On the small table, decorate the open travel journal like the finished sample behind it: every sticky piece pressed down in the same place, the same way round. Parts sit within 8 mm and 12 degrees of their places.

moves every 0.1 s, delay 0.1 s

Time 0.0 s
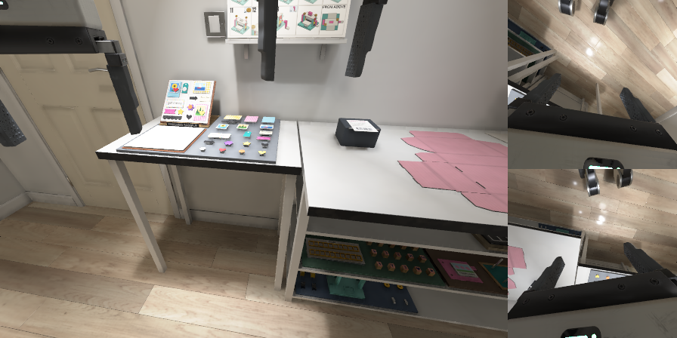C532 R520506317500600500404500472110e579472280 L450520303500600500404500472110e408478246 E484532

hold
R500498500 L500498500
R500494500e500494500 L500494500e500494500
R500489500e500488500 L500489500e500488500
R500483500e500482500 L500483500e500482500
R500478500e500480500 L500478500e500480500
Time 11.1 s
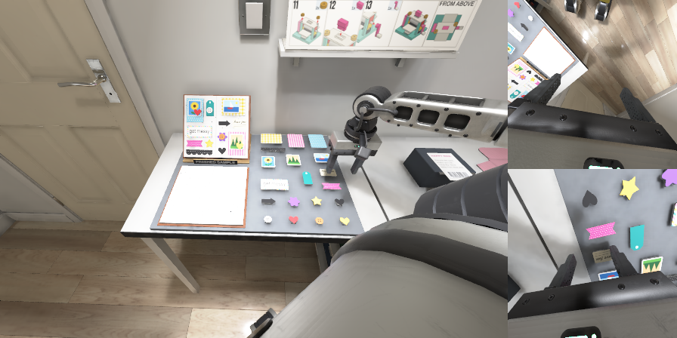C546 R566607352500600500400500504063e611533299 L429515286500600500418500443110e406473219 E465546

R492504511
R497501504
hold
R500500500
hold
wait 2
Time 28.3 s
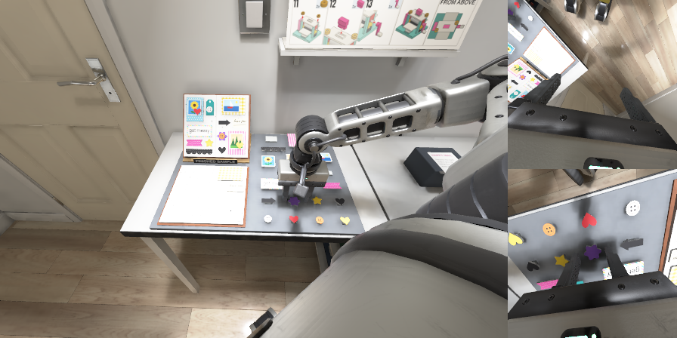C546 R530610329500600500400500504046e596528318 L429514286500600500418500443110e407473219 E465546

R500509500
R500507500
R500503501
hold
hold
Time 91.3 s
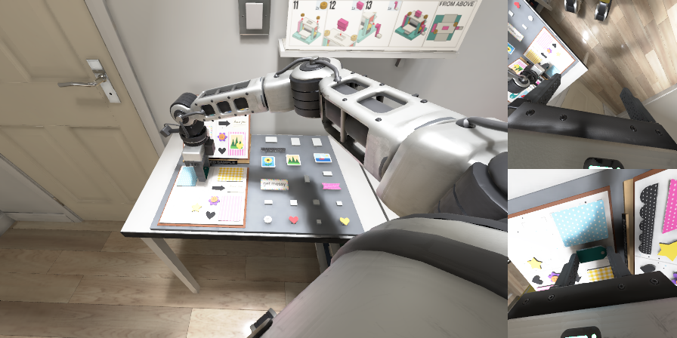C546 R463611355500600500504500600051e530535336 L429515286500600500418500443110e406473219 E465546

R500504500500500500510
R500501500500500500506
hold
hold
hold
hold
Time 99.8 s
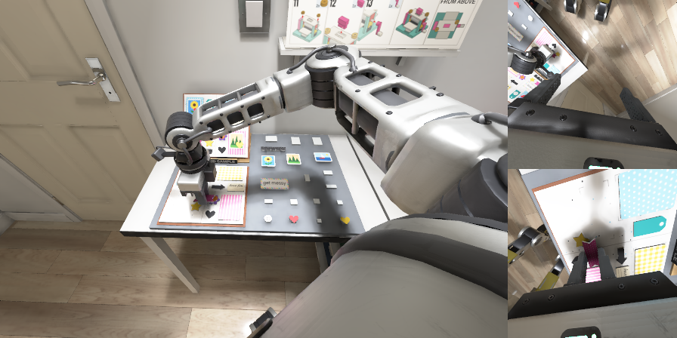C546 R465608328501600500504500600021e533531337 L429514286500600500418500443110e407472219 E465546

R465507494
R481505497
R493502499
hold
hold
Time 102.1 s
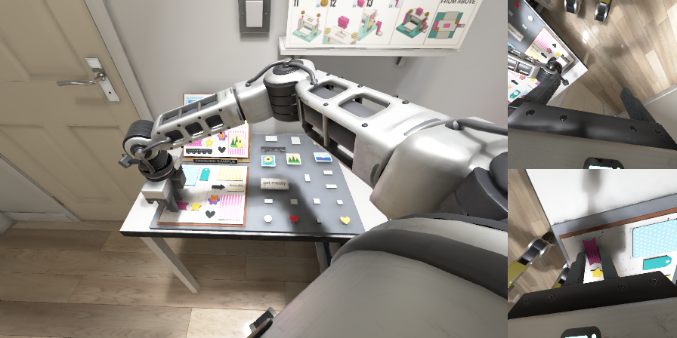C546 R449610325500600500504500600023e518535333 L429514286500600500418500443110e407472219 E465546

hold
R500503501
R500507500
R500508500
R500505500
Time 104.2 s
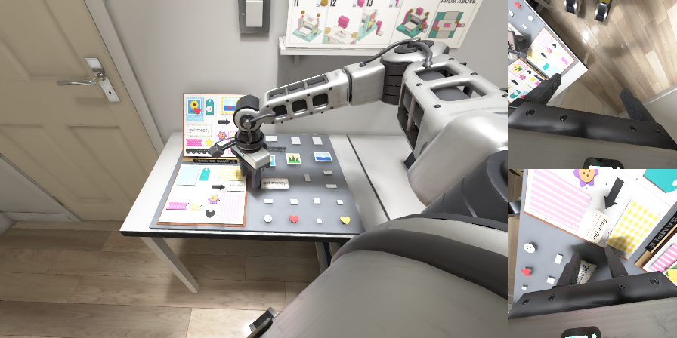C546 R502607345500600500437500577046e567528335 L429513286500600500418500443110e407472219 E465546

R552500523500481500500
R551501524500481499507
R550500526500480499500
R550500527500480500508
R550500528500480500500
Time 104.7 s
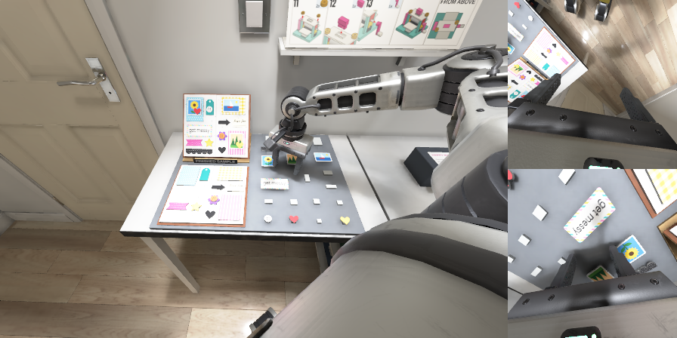C546 R529608358500600500414500551069e587529325 L429514286500600500418500443110e407473219 E465546

R550500528500480500500
R550500527500481499500
R548501526501481499500
R541505523501480500500
R531509518500481500500
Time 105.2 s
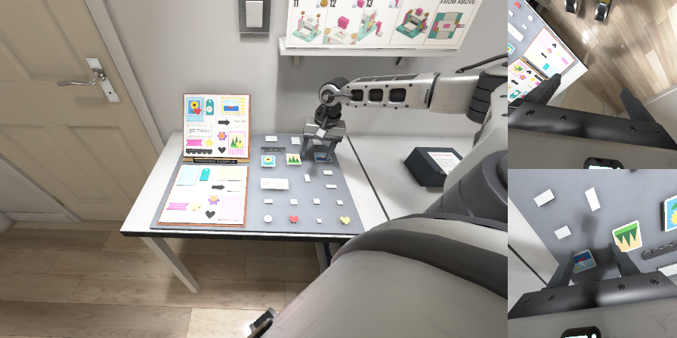C546 R556608372500600500402500518069e596529318 L429514286500600500418500443110e407473219 E465546

R518507510500488499500
hold
hold
hold
R499505499
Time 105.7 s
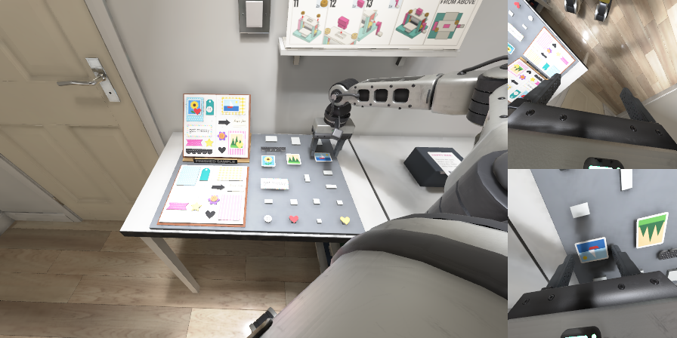C546 R562610376500600500400500504069e597530318 L429514286500600500418500443110e407473219 E465546

R499508498
R500507498
R500503499
hold
hold
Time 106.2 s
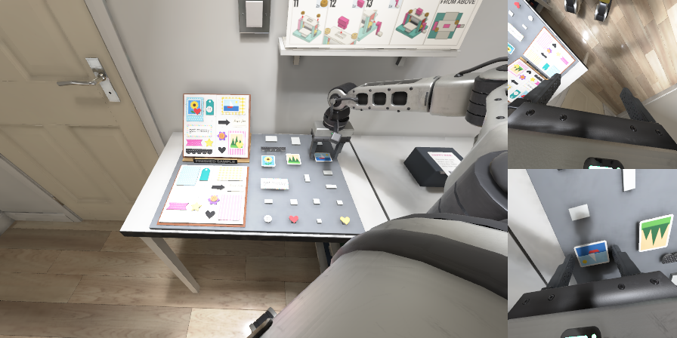C546 R562613375500600500400500504069e596530318 L429514286500600500418500443110e407473219 E465546

R500500500500500501482
hold
R500500500500500500500
hold
hold
R500500500500500500494
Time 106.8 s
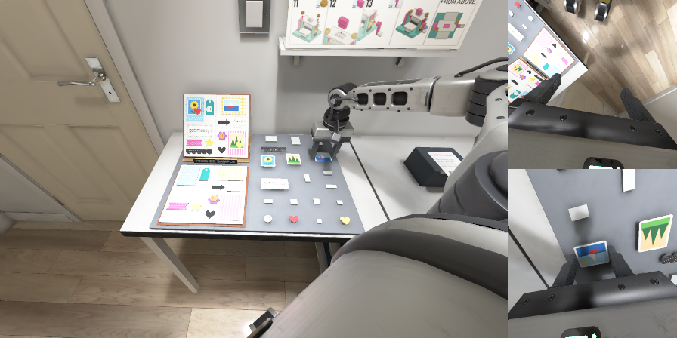C546 R562613375500600500400500504055e596530318 L429514286500600500418500443110e407473219 E465546

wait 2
R500495500
R498490500
R488487496
R475488490
R462493485e493496507
R454498482e487496512
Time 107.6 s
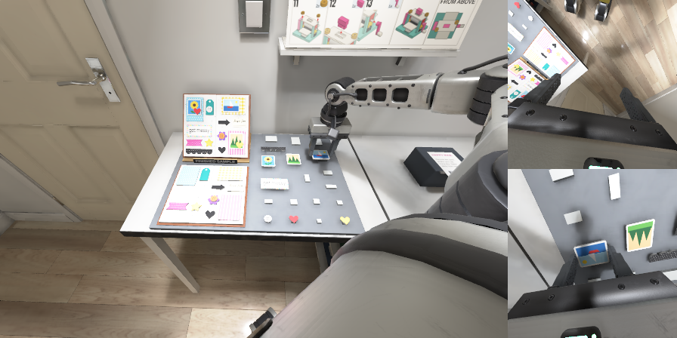C546 R557608373500600500400500504055e597530318 L429514286500600500418500443110e407473219 E465546

R449500481e483497516
R449501481
R449500481
R449500480
R449500482
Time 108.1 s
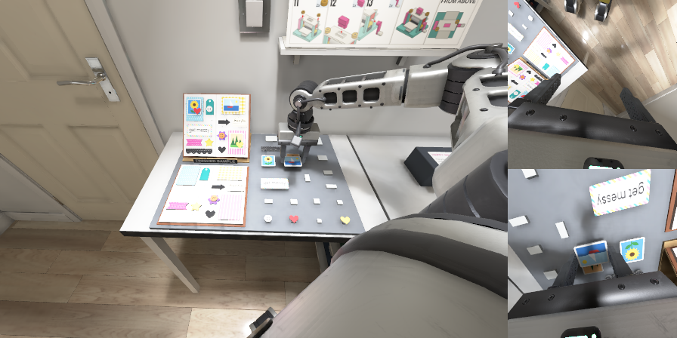C546 R531608363500600500400500504055e587528325 L429514286500600500418500443110e407472219 E465546

R448500485
R447500489e459499518
R446500493e455499516
R446499497e454499513
R448500498
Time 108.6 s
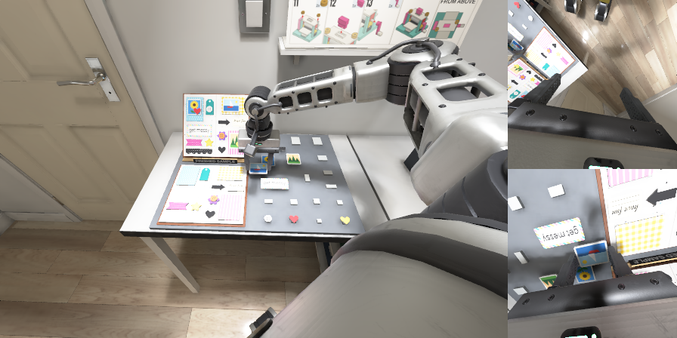C546 R503608356500600500400500504055e567529335 L429514286500600500418500443110e407472219 E465546

R455504499
R466507499
R481505499
hold
hold
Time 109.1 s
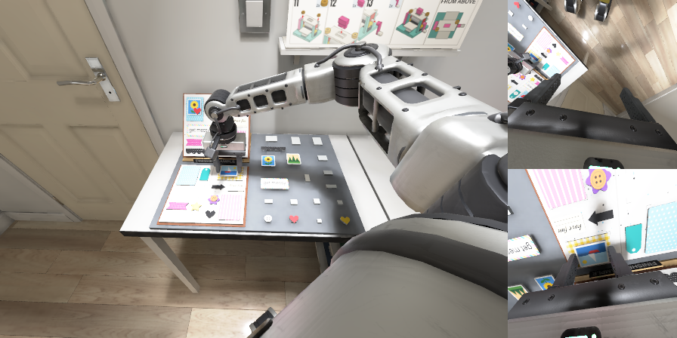C546 R482609356500600500400500504055e548531338 L429514286500600500418500443110e407472219 E465546

hold
hold
hold
R500503501
R500505501
R500505500
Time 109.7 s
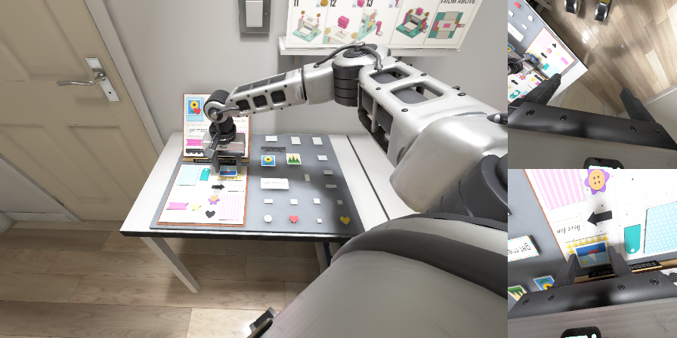C546 R482610356500600500400500504055e548531338 L429514286500600500418500443110e407472219 E465546

R500503500500500500510
R500501500500500500506
hold
hold
R500499500
R500496500
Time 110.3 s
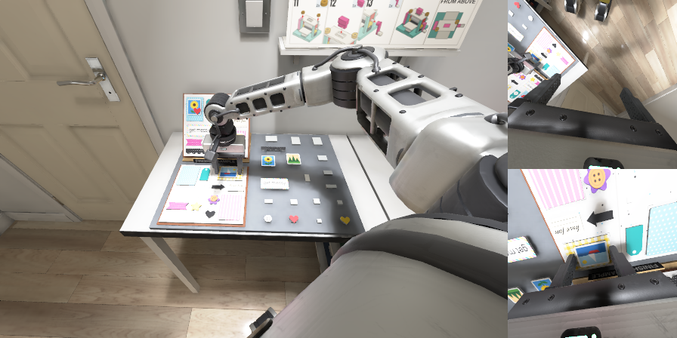C546 R482611356500600500400500504061e547532338 L429514286500600500418500443110e407472219 E465546

R500493500
hold
R500498500
hold
R500500500500500500461
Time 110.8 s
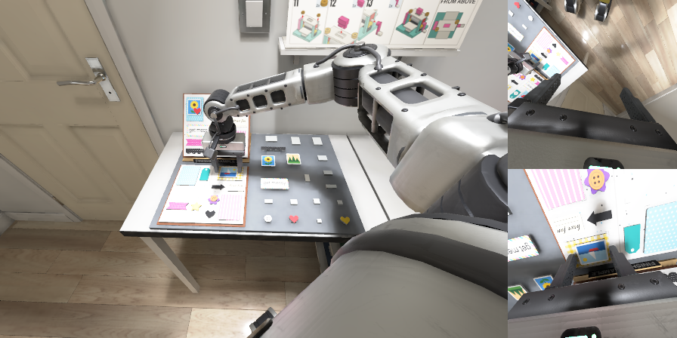C546 R482609356500600500400500504061e548531338 L429514286500600500418500443110e407472219 E465546

hold
hold
hold
R500503500
R500507500
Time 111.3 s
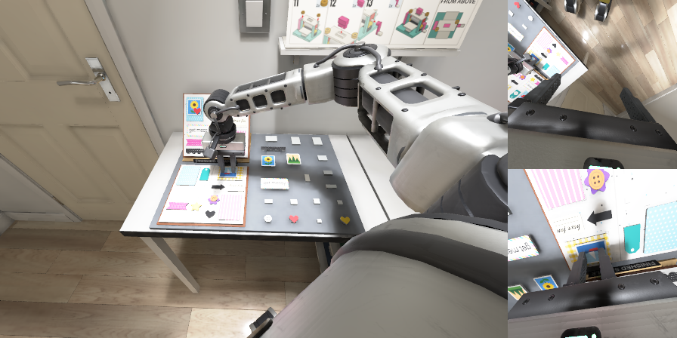C546 R482609356500600500400500504022e548531338 L429514286500600500418500443110e407472219 E465546

R500508500
R500505500
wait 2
R501499500
R503494501500500500509
R512491502
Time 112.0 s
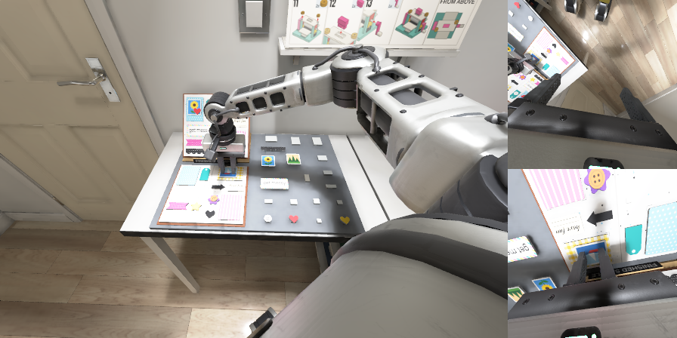C546 R482611356500600500400500504022e547531338 L429514286500600500418500443110e407473219 E465546

R525492503500500500518
R539496504
R548498505500500500510
R551499507
R551500509500500500509
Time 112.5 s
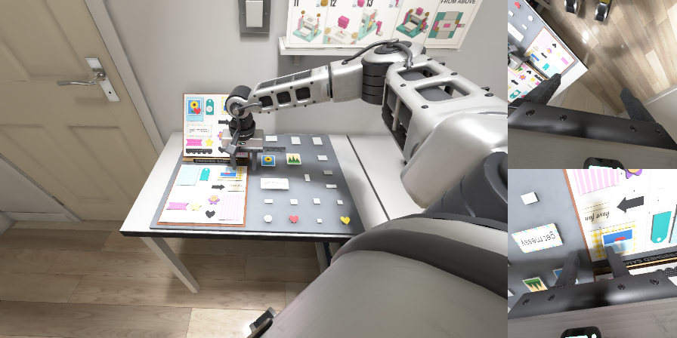C546 R497608357500600500400500504050e562529336 L429514286500600500418500443110e407472219 E465546

R550501513
R549500518e532496487
R547500522
R544501525
R537506522
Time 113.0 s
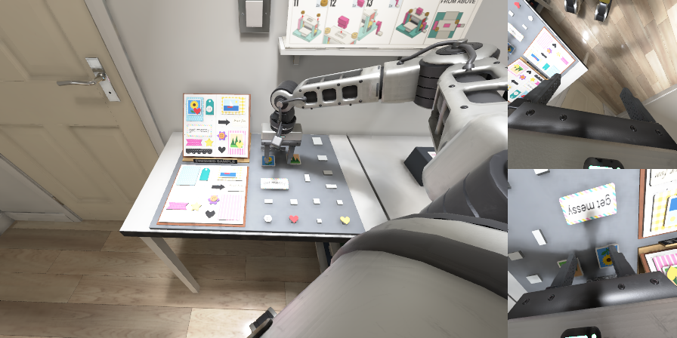C546 R524607365500600500400500504059e581528329 L429514286500600500418500443110e407472219 E465546

R528509517
R515506510
R505502503
R500500500
hold
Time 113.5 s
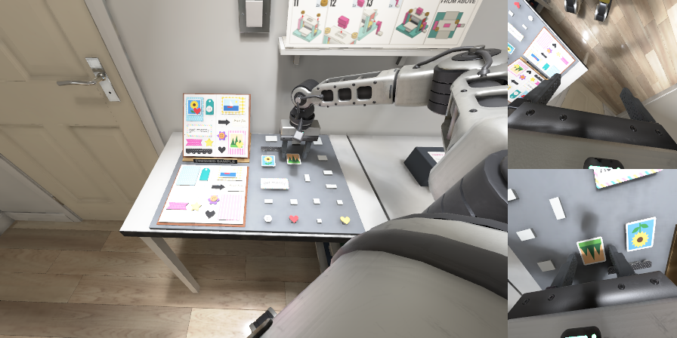C546 R536610373500600500400500504059e585529326 L429514286500600500418500443110e407472219 E465546

R500501500
R500505500
R500508500
R500507500
hold
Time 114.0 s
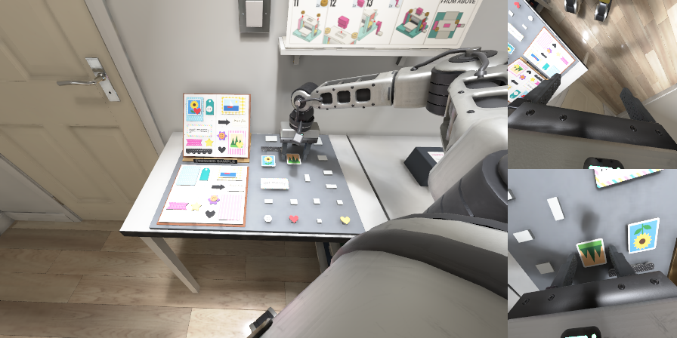C546 R536612373500600500400500504059e585530327 L429514286500600500418500443110e407472219 E465546

hold
R500500499500500500482
hold
R500500500
hold
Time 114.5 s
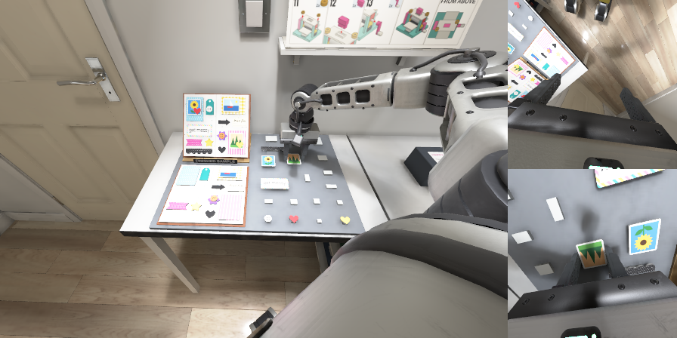C546 R536613372500600500400500504045e585530327 L429514286500600500418500443110e407472219 E465546

hold
R500500500500500500494
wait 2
R500495500
R499490499
R491487492
R481489483
R471493473
R465498467
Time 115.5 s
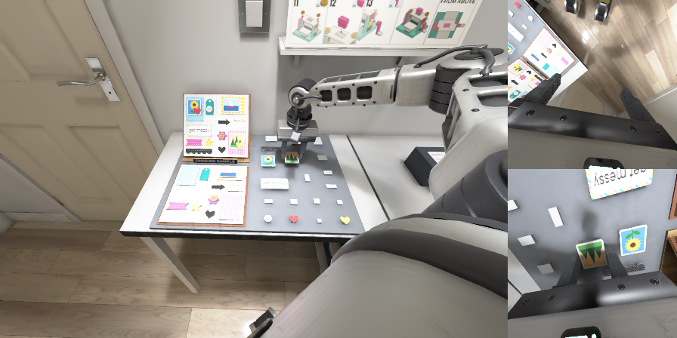C546 R532608369500600500400500504045e585529326 L429514286500600500418500443110e407472219 E465546

R462500465e486496509
R462500465
R462500465
R462501464
R462500464
